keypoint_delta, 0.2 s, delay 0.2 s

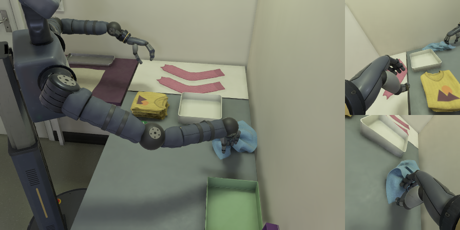R 238 996 1087, 0 100 0, 31 0 95, 36, tips 15 21 124, 21 72 126, 4 72 125, -13 73 122, -27 75 110. L -130 820 1550, 31 89 -33, -95 28 -14, 40, tips 15 -20 124, 21 -74 125, 4 -75 125, -13 -74 122, -28 -76 109. Base. Camera 1042, 1 60 80, 100 -1 0

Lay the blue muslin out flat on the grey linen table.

R499521501500500497501499506t500500500i500500500m500500500r500500500l500500500 L500500500496501499504499501t500500500i500500500m500500500r500500500l500501500 B500500500
